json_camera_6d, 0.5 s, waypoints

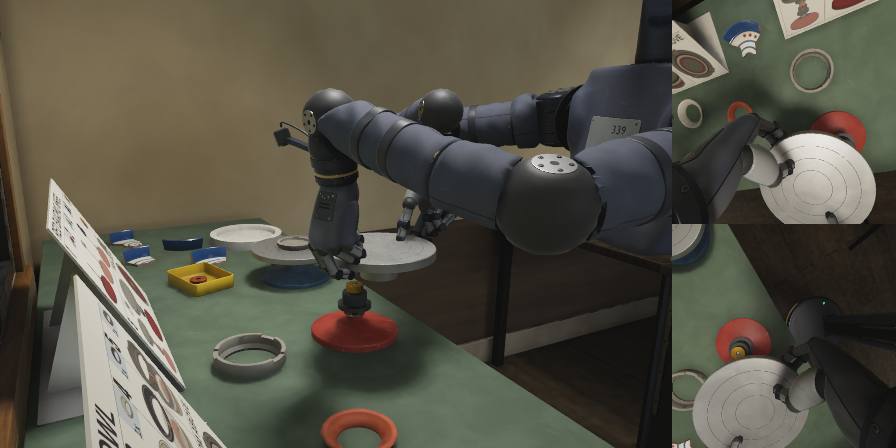R 116 27 922, -49 80 -35, 47 58 67, 15, tips 15 33 123, 24 66 125, 5 59 125, -10 42 56, -22 41 51. L 27 50 828, 49 55 68, 47 -82 33, 16, tips 15 -34 123, 23 -68 124, 6 -62 125, -10 -42 56, -22 -41 51. Base. Camera 434, 0 -97 -24
{"right": {"position": [0.116, 0.027, 0.922], "rotation": [-0.735, -0.165, 0.657, 0.470, 0.575, 0.670], "gripper": 0.015, "thumb": [0.015, 0.033, 0.123], "index": [0.024, 0.066, 0.125], "middle": [0.005, 0.059, 0.125], "ring": [-0.010, 0.042, 0.056], "little": [-0.022, 0.041, 0.051]}, "left": {"position": [0.027, 0.050, 0.828], "rotation": [-0.737, -0.161, 0.657, 0.469, -0.821, 0.325], "gripper": 0.016, "thumb": [0.015, -0.034, 0.123], "index": [0.023, -0.068, 0.124], "middle": [0.006, -0.062, 0.125], "ring": [-0.010, -0.042, 0.056], "little": [-0.022, -0.041, 0.051]}, "base": [0.000, 0.000, 0.000]}

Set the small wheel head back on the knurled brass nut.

{"right": {"position": [0.083, 0.035, 0.996], "rotation": [-0.730, -0.170, 0.662, 0.481, 0.560, 0.674], "gripper": 0.000, "thumb": [0.019, 0.056, 0.114], "index": [0.022, 0.052, 0.120], "middle": [0.005, 0.048, 0.119], "ring": [-0.010, 0.043, 0.055], "little": [-0.021, 0.041, 0.051]}, "left": {"position": [-0.007, 0.057, 0.902], "rotation": [-0.731, -0.168, 0.661, 0.485, -0.809, 0.331], "gripper": 0.001, "thumb": [0.017, -0.055, 0.115], "index": [0.022, -0.056, 0.122], "middle": [0.006, -0.050, 0.119], "ring": [-0.010, -0.042, 0.056], "little": [-0.021, -0.041, 0.052]}, "base": [0.000, 0.000, 0.000]}
